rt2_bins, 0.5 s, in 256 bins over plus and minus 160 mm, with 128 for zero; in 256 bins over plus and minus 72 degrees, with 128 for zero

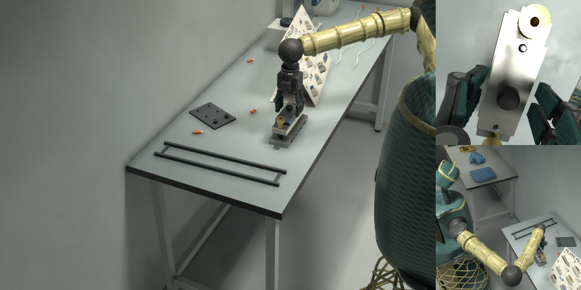R 616 -410 105, 0 0 -100, -100 0 0, 66. Base. Camera 13 1145 1140, 41 -70 -58, -88 -47 -5

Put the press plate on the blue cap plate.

0 122 122 185 125 121 128 105 128 128 128
